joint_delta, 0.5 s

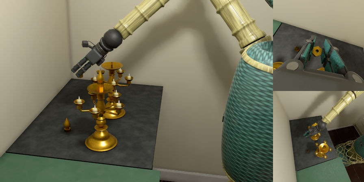R joints 140 12 25 102 75 14 84, 896 -53 267, 68 23 -70, 32 -95 0, 26. Torso joints 583. Camera 98 1031 772, 38 -83 -42, -90 -43 3

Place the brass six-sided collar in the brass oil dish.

R645566432636558476426489
